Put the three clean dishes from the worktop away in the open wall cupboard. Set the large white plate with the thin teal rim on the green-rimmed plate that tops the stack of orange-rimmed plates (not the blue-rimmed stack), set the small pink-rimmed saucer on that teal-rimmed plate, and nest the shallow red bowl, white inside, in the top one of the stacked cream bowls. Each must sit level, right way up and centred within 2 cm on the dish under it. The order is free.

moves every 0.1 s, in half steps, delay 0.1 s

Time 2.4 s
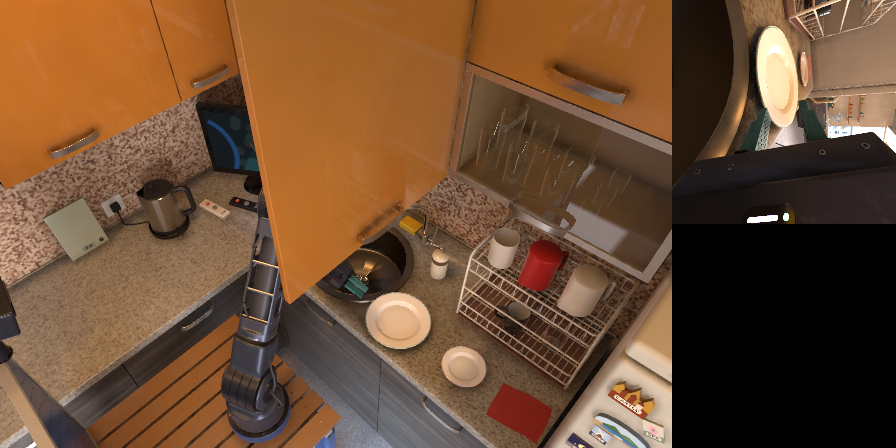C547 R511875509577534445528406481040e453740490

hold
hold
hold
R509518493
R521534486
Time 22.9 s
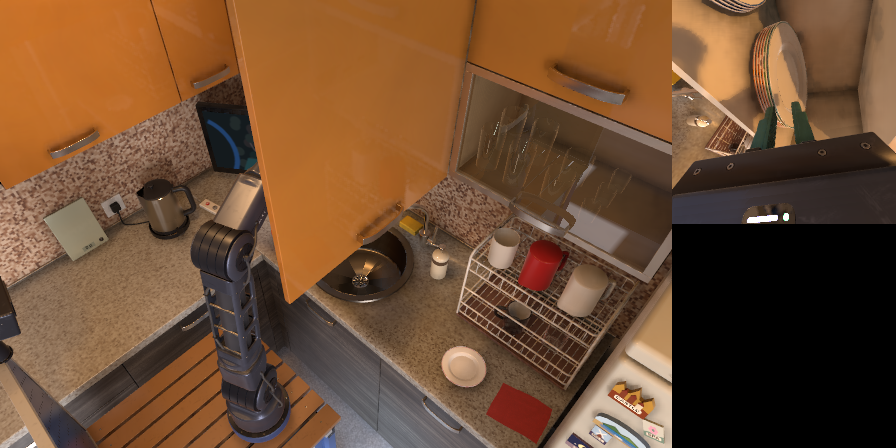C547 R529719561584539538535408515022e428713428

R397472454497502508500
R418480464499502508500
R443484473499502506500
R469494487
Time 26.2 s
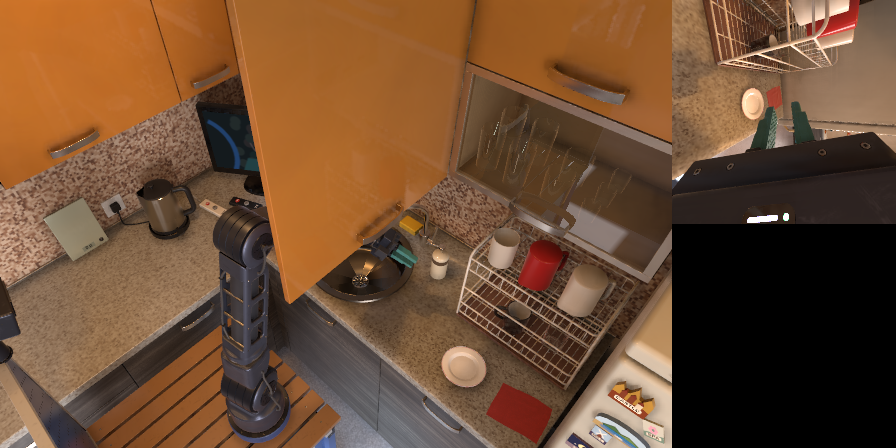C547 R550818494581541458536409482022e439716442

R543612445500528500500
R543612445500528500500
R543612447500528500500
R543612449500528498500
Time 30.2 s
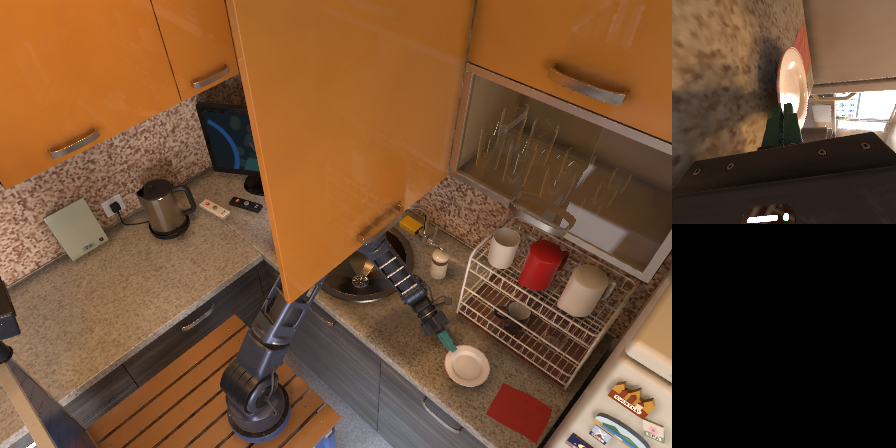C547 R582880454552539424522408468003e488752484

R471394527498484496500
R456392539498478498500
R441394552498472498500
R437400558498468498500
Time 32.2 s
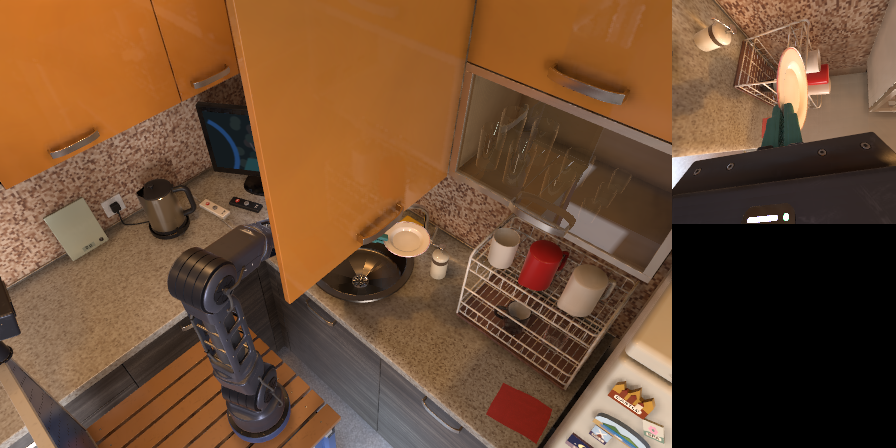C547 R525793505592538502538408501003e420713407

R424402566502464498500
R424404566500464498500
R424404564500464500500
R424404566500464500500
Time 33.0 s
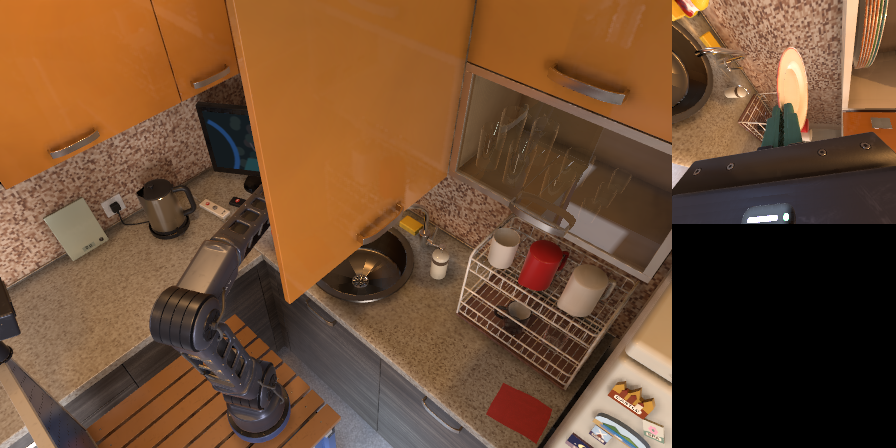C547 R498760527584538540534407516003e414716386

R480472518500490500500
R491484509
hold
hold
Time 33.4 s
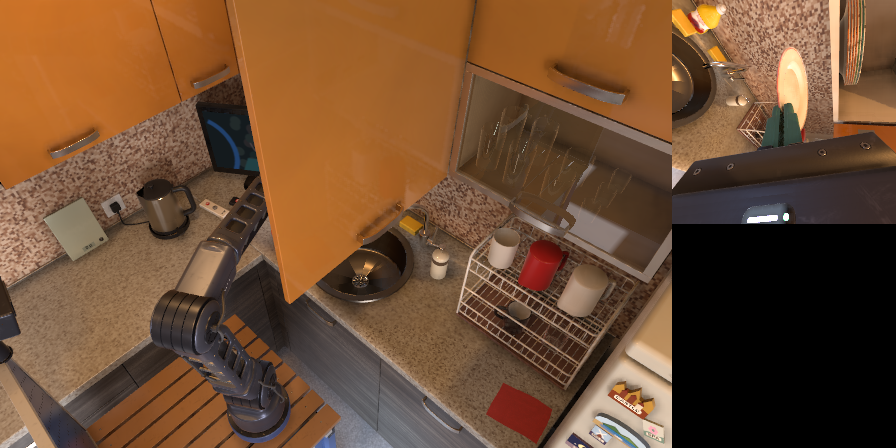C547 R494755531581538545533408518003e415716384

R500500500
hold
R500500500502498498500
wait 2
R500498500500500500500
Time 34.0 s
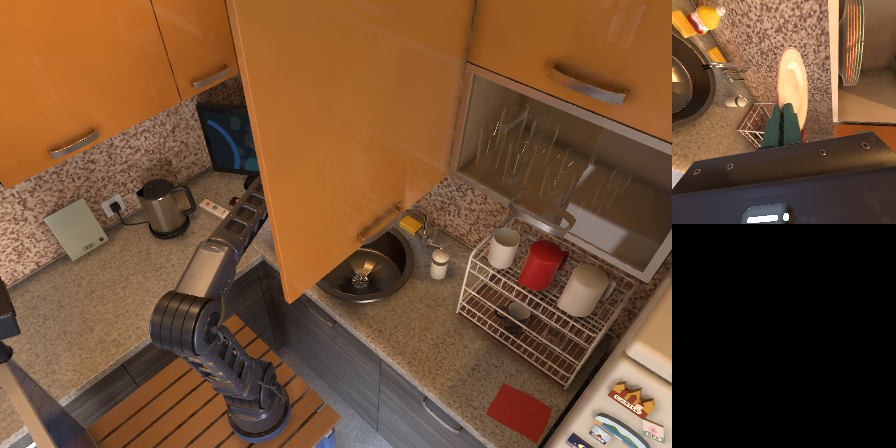C547 R495755531581537546532407518003e415716384

hold
hold
R504480504
R511456507500498498500
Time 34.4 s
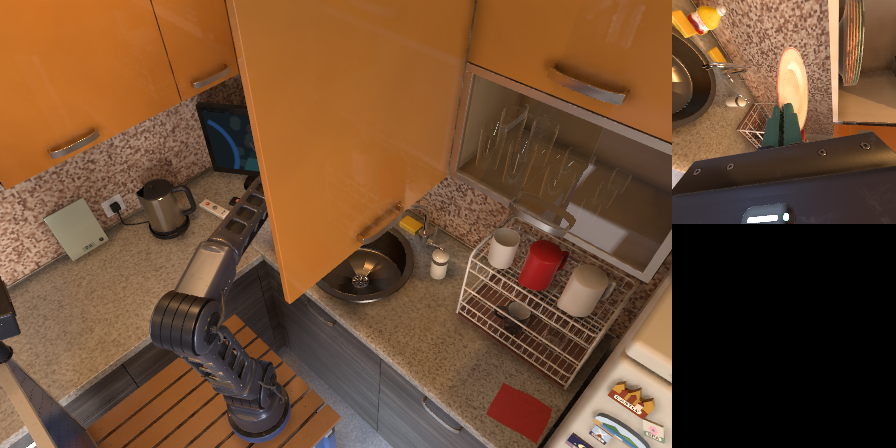C547 R495755531581538546533407518003e415716384

R519424512
R526402516500496500500e517498506
R532386519500494500500
R536380519
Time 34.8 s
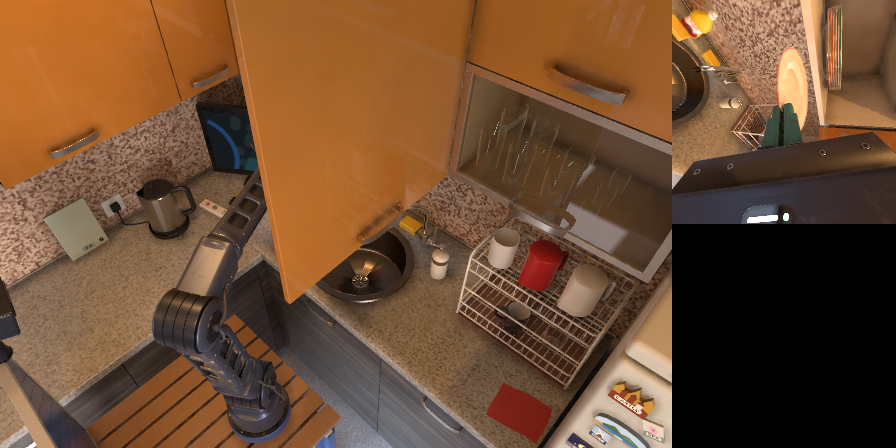C547 R498741533580538547533408519003e416716385

R541382524502494498500
R549390531502494498500
R566410542
R584432554500496500500
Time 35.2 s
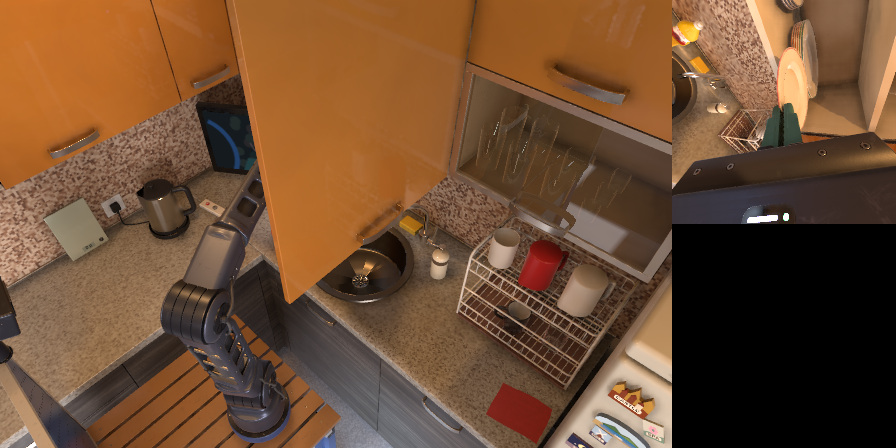C547 R506721538578538550532408521003e419715389

R597464565
R603484568
R603498570500500500500
R605504570498500500500
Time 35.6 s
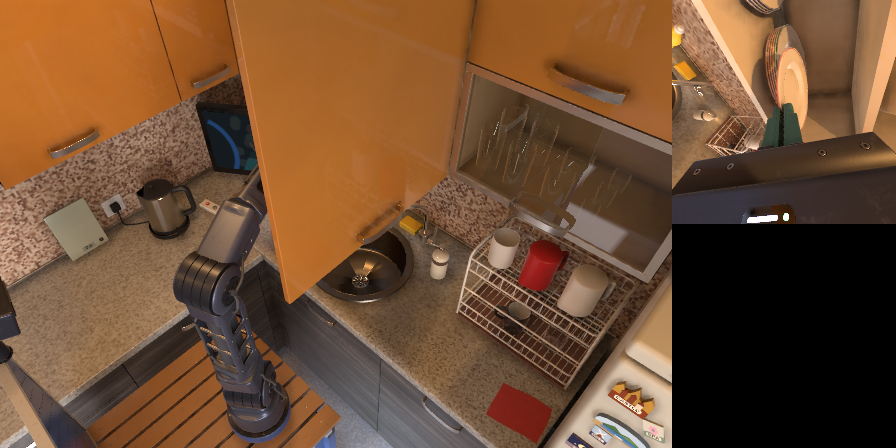C547 R523715549577539551532408522003e423713406

R603506570
R599508567498500502500
R582512556
R562518542498500504500
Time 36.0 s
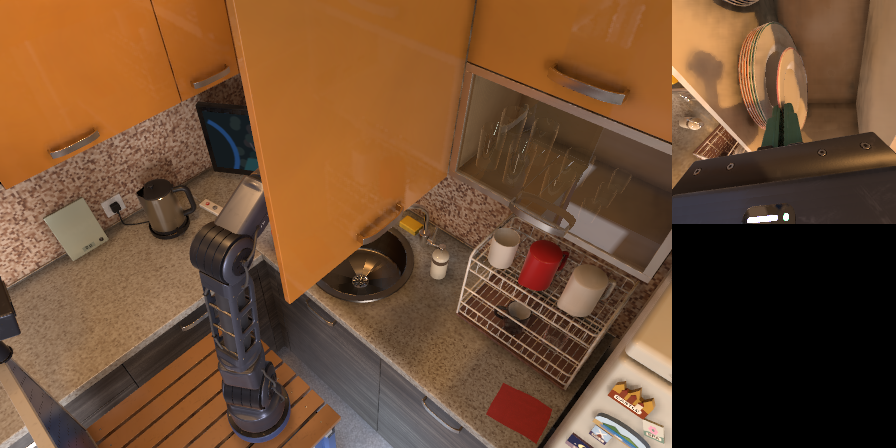C547 R541716562576541550534409523003e428713426

R541522528498500504500
R530526521496500504500
R524528516496500504500
R517528510496500504500
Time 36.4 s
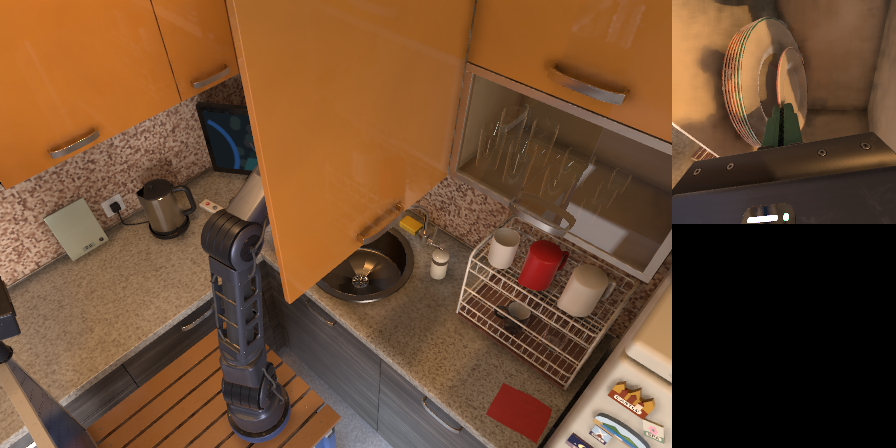C547 R549720567575544549537410525003e432715437

R509520507496500504500
hold
R500500500
hold
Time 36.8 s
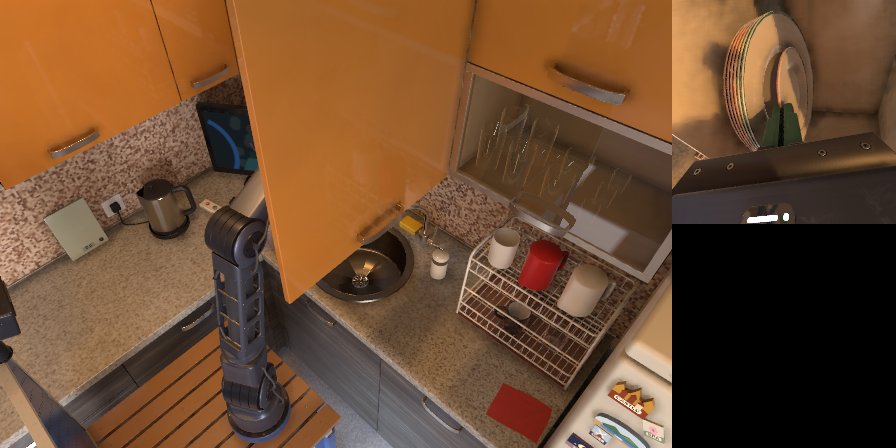C547 R550723568574547548539412527003e433715441

hold
R500500500500500500512
hold
hold
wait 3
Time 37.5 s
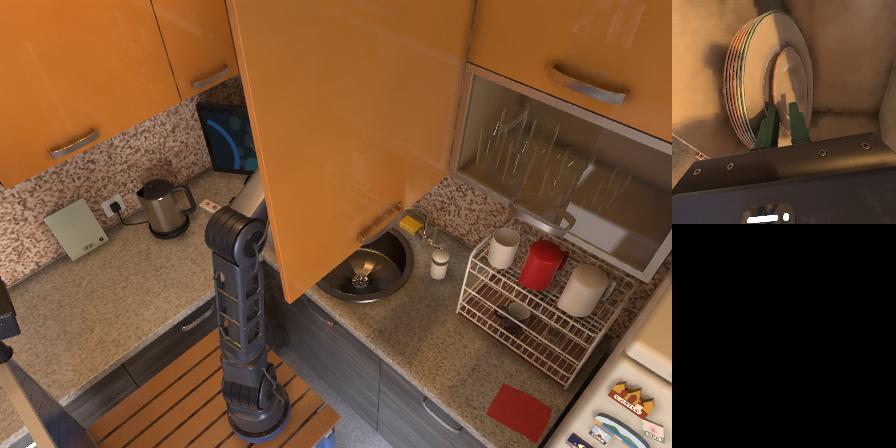C547 R550724568574547548539412527015e433715441

R500498500498500502500
R500498500495500509500
R502498500491500515500
R502500500488500521500
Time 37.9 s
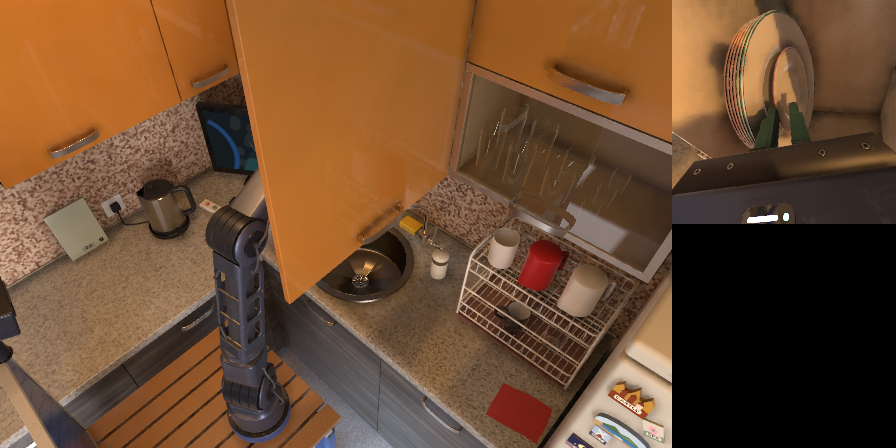C547 R550723568572550547542414528015e433716441

R500502502486500521500
R500500500488500517500
R498498502491500511500
R500500500
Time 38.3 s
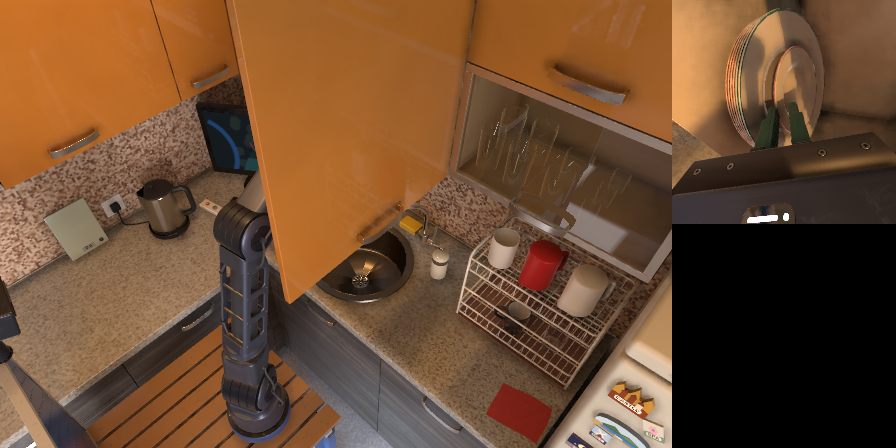C547 R550724568566562543551422535015e437717447

R496498498
R491494493
R485490489
R483488488
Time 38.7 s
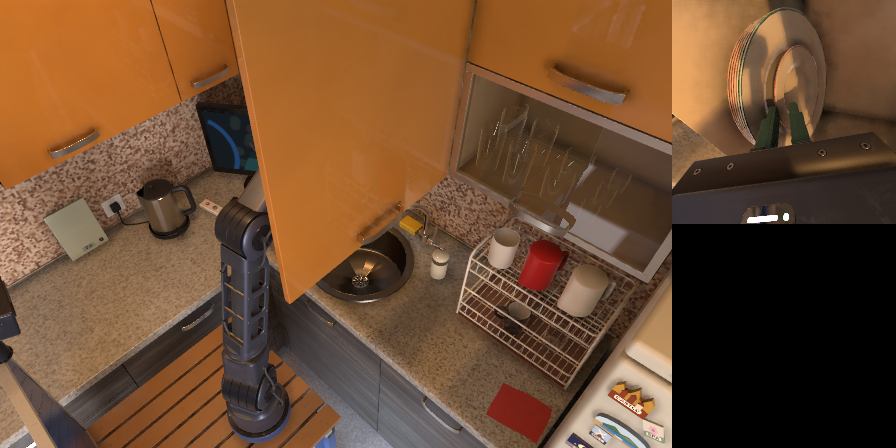C547 R550723568565563542552423536015e437717447

R476484484502500498500
R468476477505500493500
R450466467509500487500
R438460458511500485500
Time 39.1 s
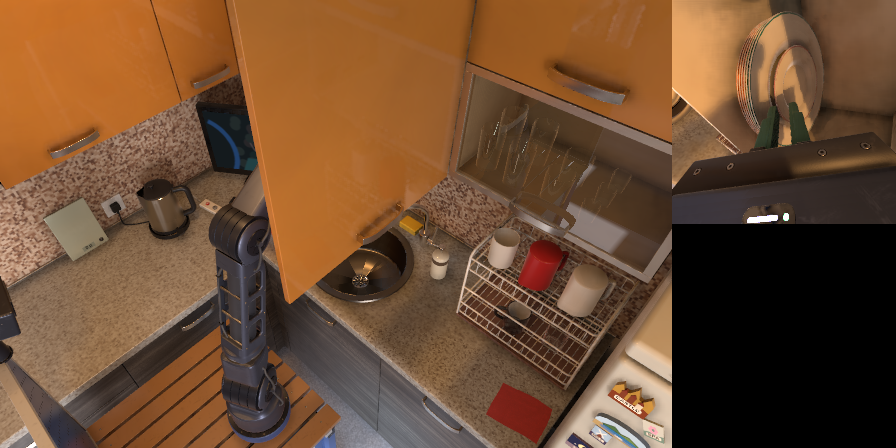C547 R545720565566561543551421534015e435716443

R423462449511500485500
R412468440511500485500
R405478435511500485500
R405490437509500487500
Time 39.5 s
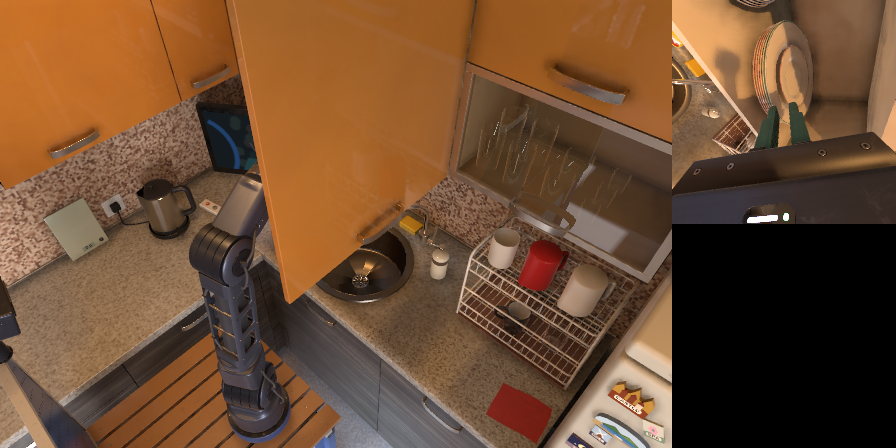C547 R531713555572551547542414528015e428713425

R420498448507500489519e480500399
R440500462
R463500475502500496500
R481500488
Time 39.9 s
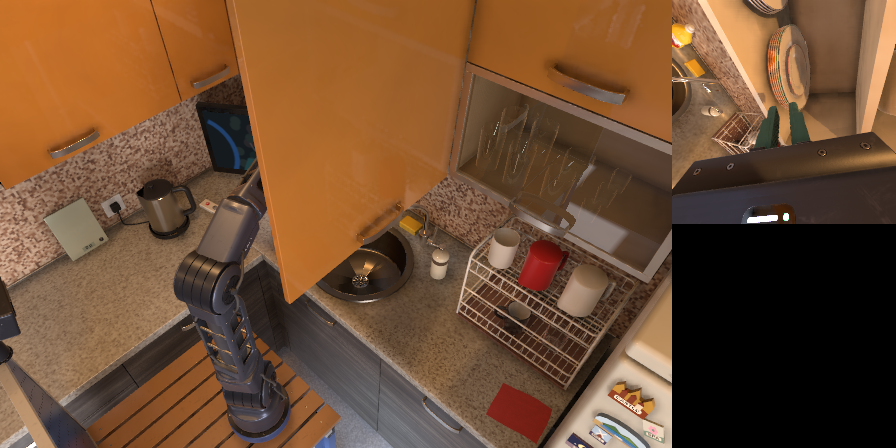C547 R518713546575544549537410525015e423713406

hold
R498500498
hold
hold
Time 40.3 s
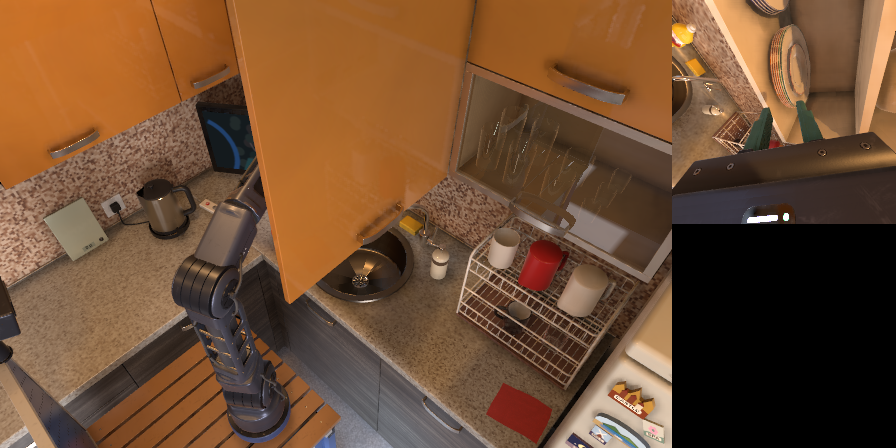C547 R516713545575544549536410525034e423713404

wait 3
R490520503498498496500
R479542508493496495500
R461574514489492489500
R452596519485490487500
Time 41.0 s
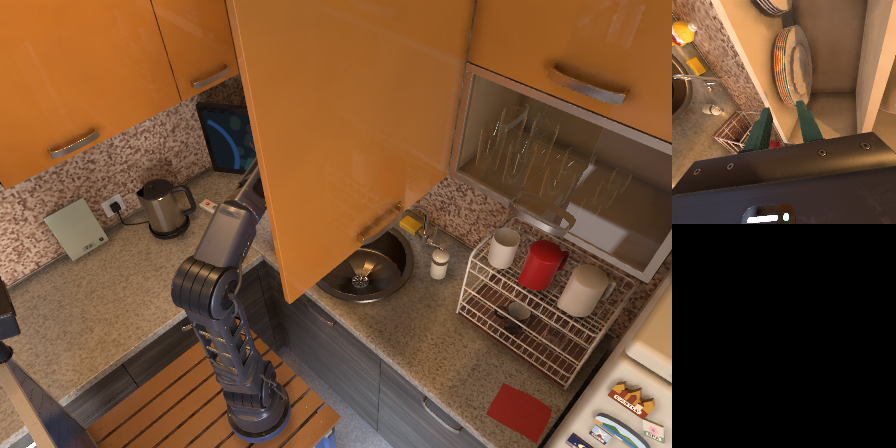C547 R515716545575543549535410526034e422713403

R444612520482488484500
R440616522482488484500
R438618522482486484500
R438618522480486484500
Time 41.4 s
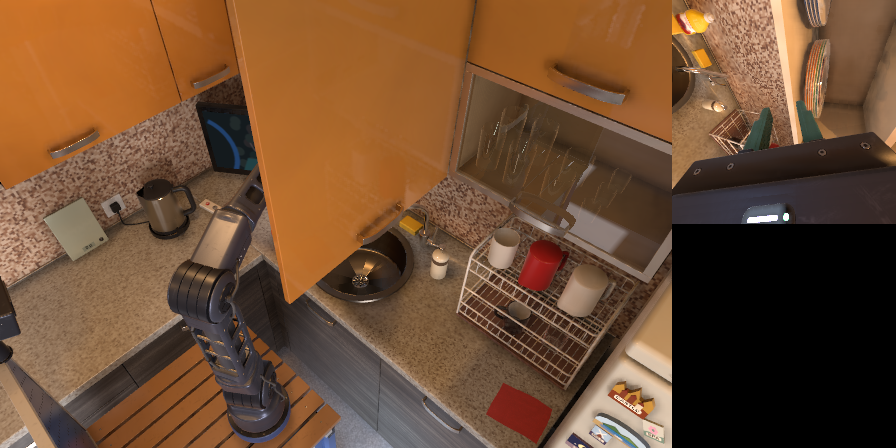C547 R505734549576541550524410537034e421713400

R438618522480486484500
R438618522480488484500
R438618522480488484500
R438618522480488484500
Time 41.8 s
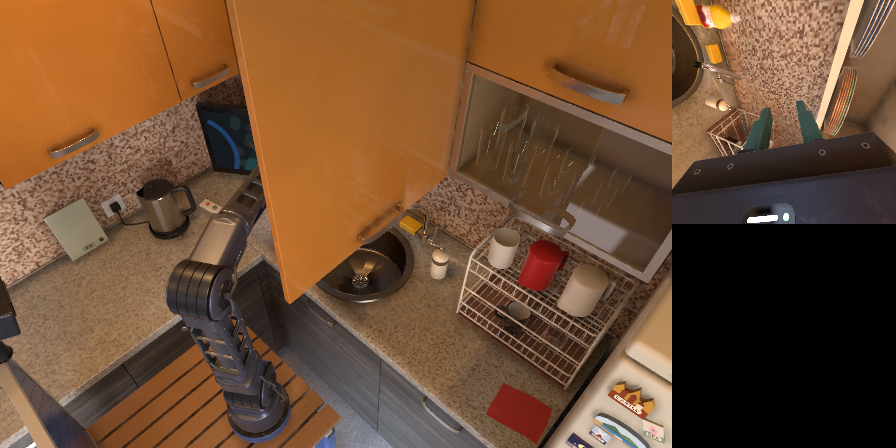C547 R494755553576539552511413549034e420713402

R438618520480486484500
R436616520480486482500
R436616520480486482500
R434616525480486482500
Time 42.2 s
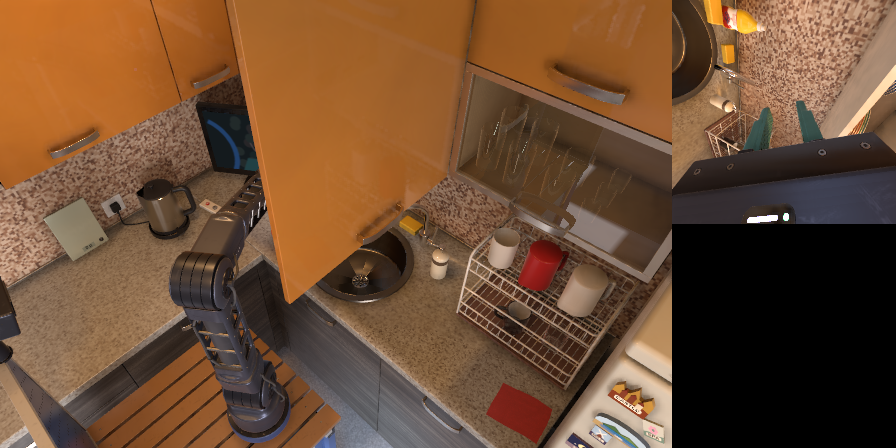C547 R483776556576537553498419559034e420713408

R434616523480486484500
R432616523480486484500
R432616521480486484500
R434616521480486482500
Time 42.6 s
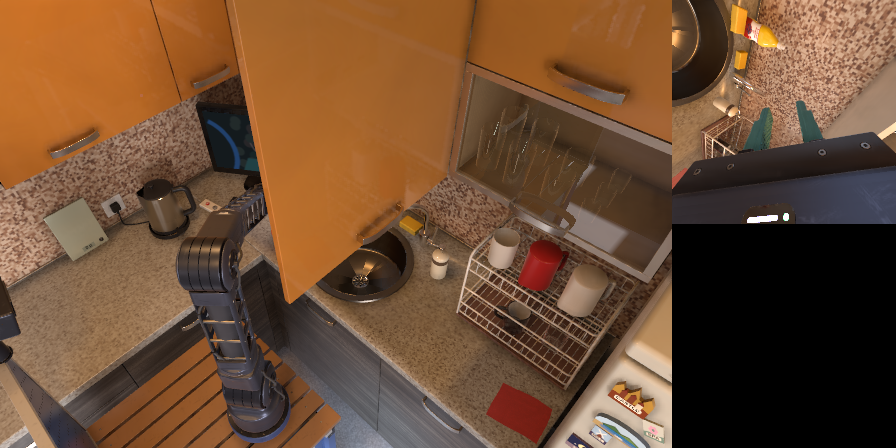C547 R471797560575535556484428568034e421713420

R432614523478486482500
R432614523478486482500
R430614521478486482500e493520609
R430614521480486482500
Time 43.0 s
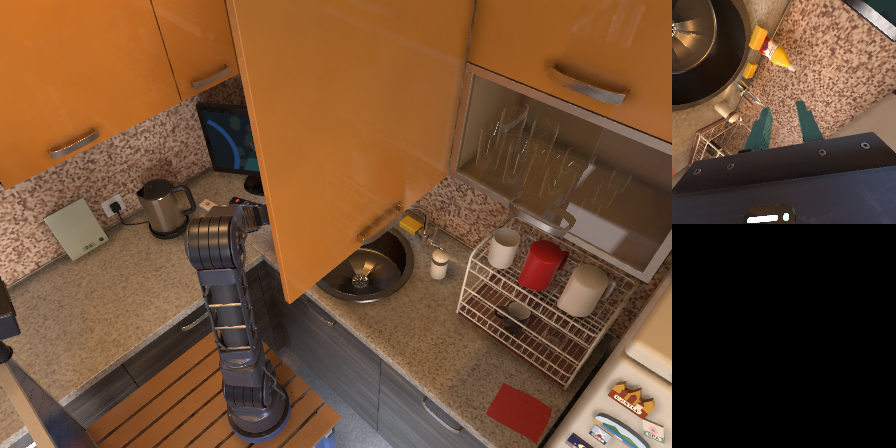C547 R459818564574534557470440574034e422714437

R428612521480486482500
R430614521480486482500
R430614521480486482500
R434614523480486482500
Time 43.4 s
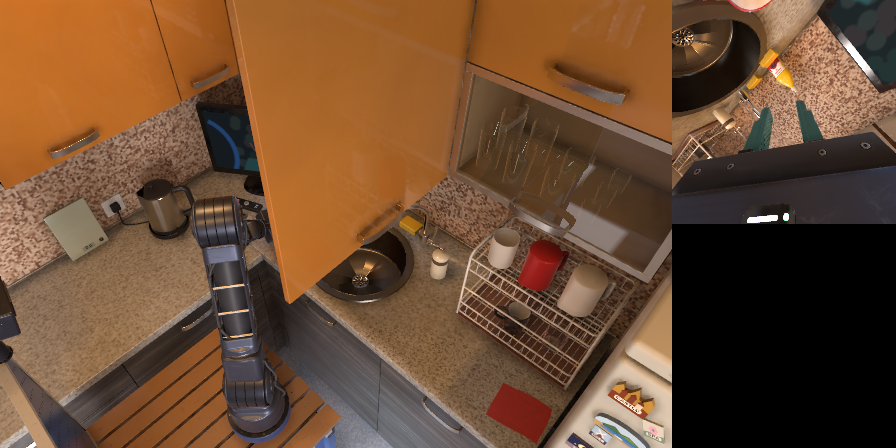C547 R446838567573533560457454578034e419719458

R448614521482488486500
R466612521487492489500
R485592516491496495500
R499566512
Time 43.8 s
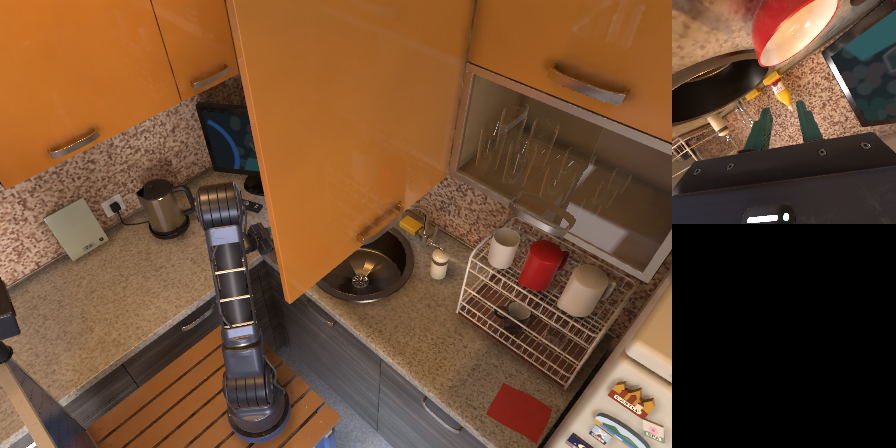C547 R436858571572532561448467579034e415729480

R505534506500498498500
R504518504500498500500
hold
hold
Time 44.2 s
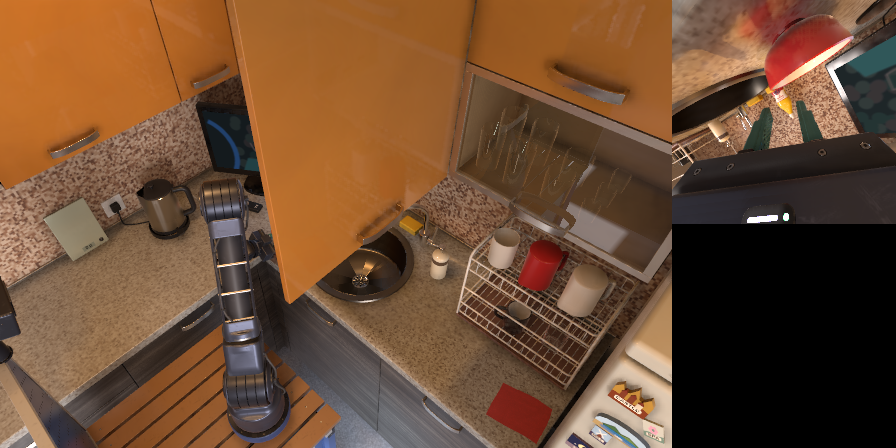C547 R436868573572532562446469578034e414734489

hold
R513510509
R528520519
R548534533
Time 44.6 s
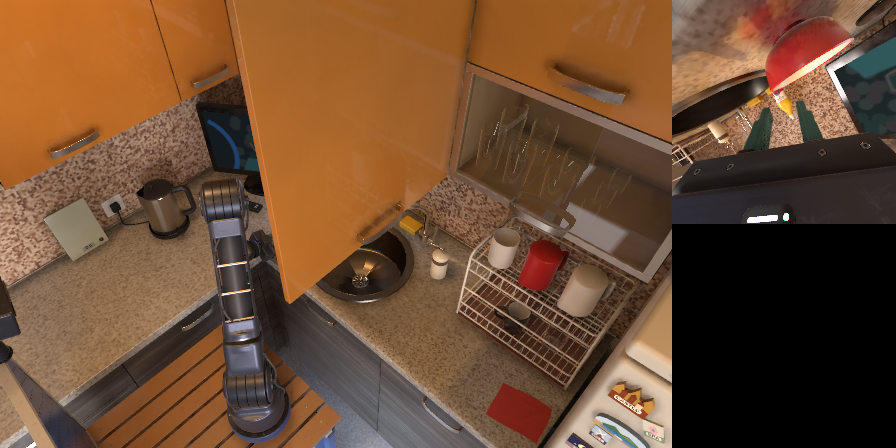C547 R436868573571533562446469578034e415735489

R556536539
R554538537
R545530530
R533526525
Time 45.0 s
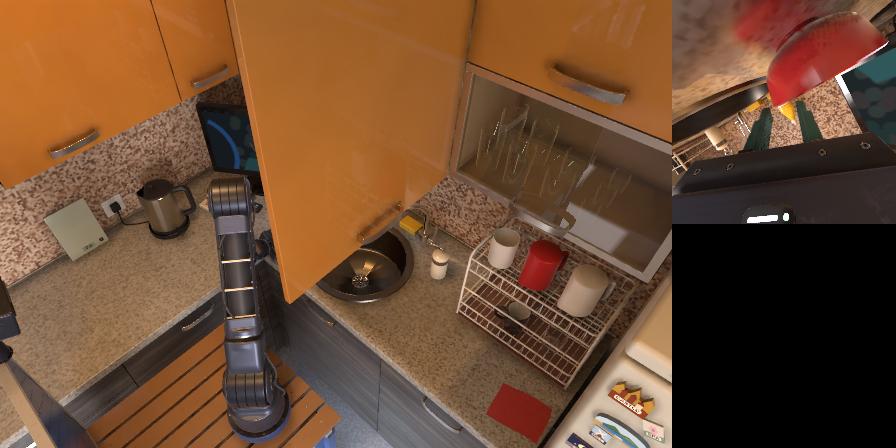C547 R446874579572533562446469578034e418740496

R526520518
R517514510
hold
hold
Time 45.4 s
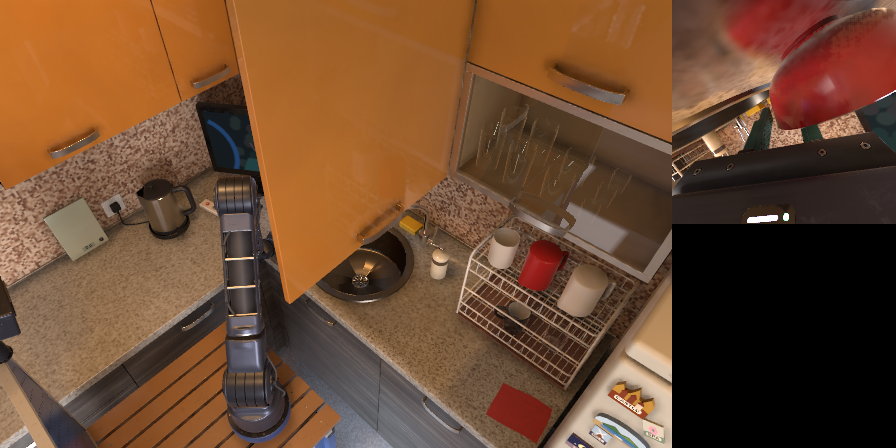C547 R451878583571533562446469578034e421743501

hold
R500500500500500500466
hold
hold
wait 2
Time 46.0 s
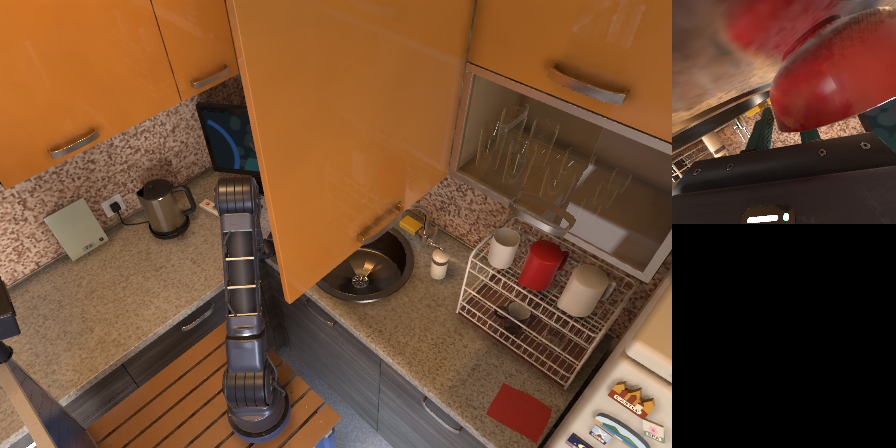C547 R451879583571533562446469578020e421743501

hold
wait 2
R500476500
R500450500
R502418498
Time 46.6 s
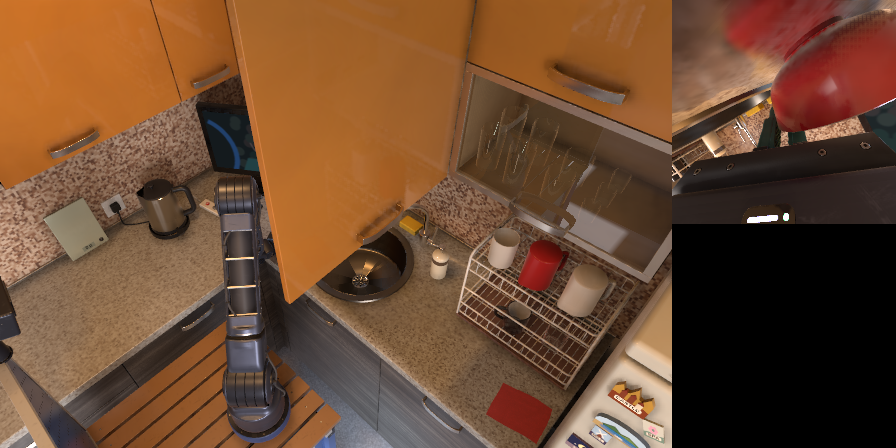C547 R451878583571533562446469578010e421743501

R507402493
R517386484502502500500
R526378475502504500500
R533376469502506500500
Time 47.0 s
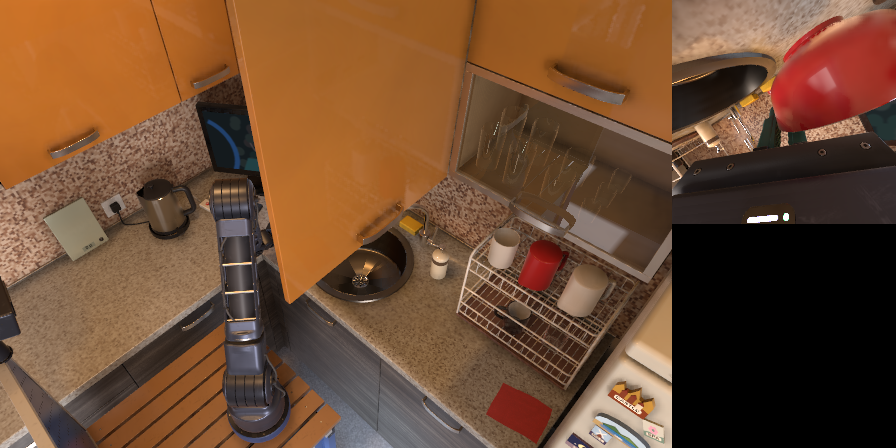C547 R452862582572533562446469579010e421733487

R541376464502506500500
R542376462502506498500
R544376461
R542376462502504498500
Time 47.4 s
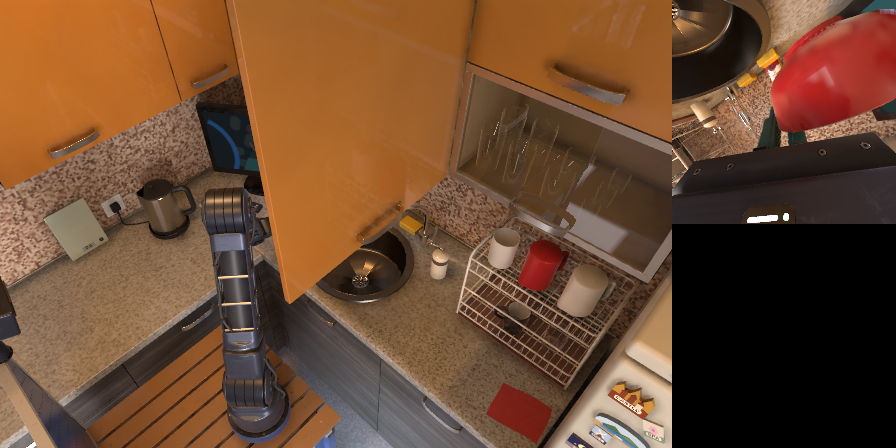C547 R459840576574532559449469580010e423722465

R544376461504504500500
R542376462504506500500
R542376462502506498500
R542378462502506498500
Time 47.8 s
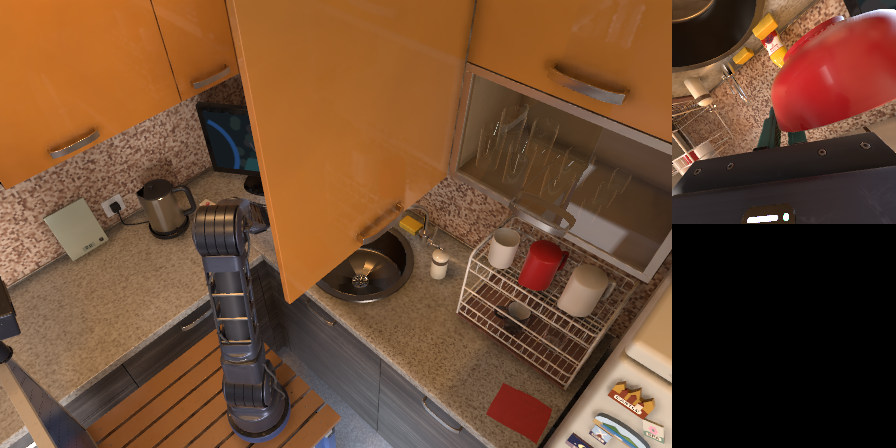C547 R467818569575531558450469581010e423715443

R544378459
R542378462502504500500
R544376461502506500500
R542376462502506498500
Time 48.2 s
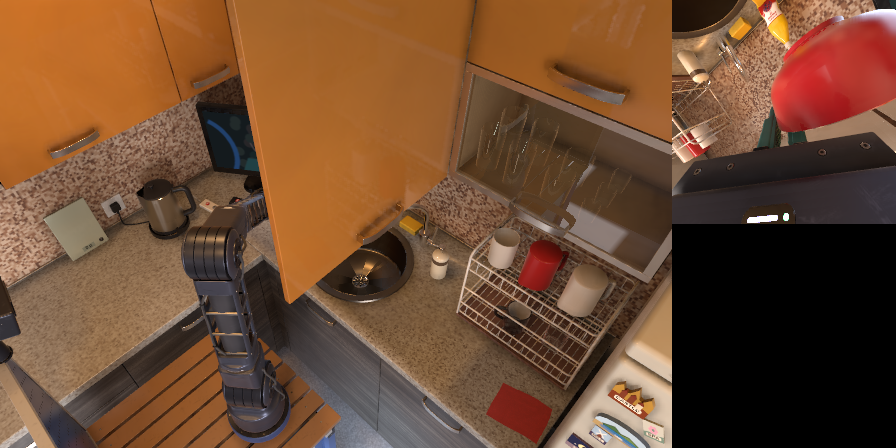C547 R475796562577530556452469582010e422713423

R542376460504506498500
R542376460
R544376461502506498500e497504430
R542376462
